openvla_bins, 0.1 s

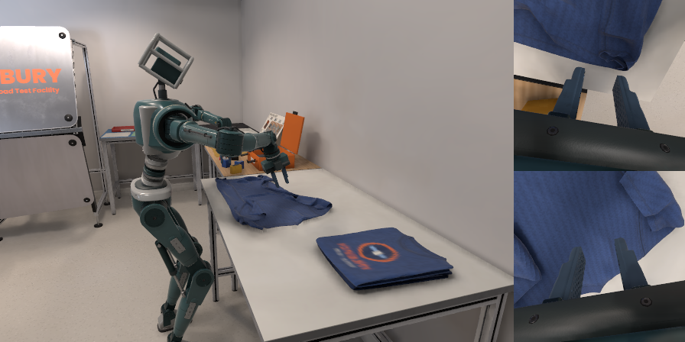R 109 51 1424, 32 88 37, 90 -40 16, 35. L -173 -55 1828, 1 96 28, -96 9 -27, 33. Base. Camera 581, -1 -96 -28

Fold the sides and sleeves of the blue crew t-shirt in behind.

117 128 126 128 129 126 81 128 128 128 128 128 128 77 128 128 128
